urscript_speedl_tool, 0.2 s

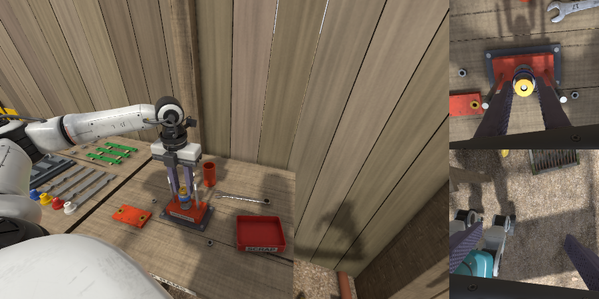R 354 184 -83, 0 100 0, 77 0 -64, 128. L -131 424 406, 0 100 -1, 96 0 -27, 36. Base. Camera 546, 0 56 83, 100 0 0

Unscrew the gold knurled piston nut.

speedl(in_tool([0.000, 0.000, 0.000, 0.00, 0.00, 0.00]), a=5) # right
rq_move(0) # right
speedl(in_tool([0.000, 0.000, 0.000, -0.02, 0.01, 2.12]), a=5) # left
rq_move(184) # left
set_base([0.000, 0.000, 0.00])
